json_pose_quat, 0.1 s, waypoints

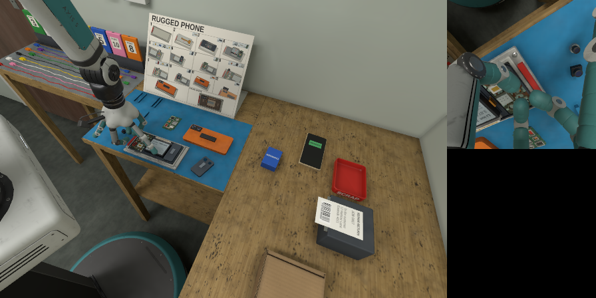R 383 190 40, 0 1 -100, 89 45 0, 16, tips 0 -16 133, 106 -35 135, 10 13 133, -10 13 132, -113 -36 129. Base. Camera 235 -355 604, 47 40 -79, 69 -72 4
{"arm": {"position": [0.383, 0.190, 0.040], "rotation": [0.001, -0.524, -0.852, -0.003], "gripper": 0.016, "thumb": [0.000, -0.016, 0.133], "index": [0.106, -0.035, 0.135], "middle": [0.010, 0.013, 0.133], "ring": [-0.010, 0.013, 0.132], "little": [-0.113, -0.036, 0.129]}, "base": [0.000, 0.000, 0.000]}

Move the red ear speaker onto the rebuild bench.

{"arm": {"position": [0.383, 0.174, 0.040], "rotation": [-0.002, -0.553, -0.833, 0.001], "gripper": 0.017, "index": [0.110, -0.036, 0.131], "middle": [0.010, 0.014, 0.132], "little": [-0.114, -0.037, 0.129]}}
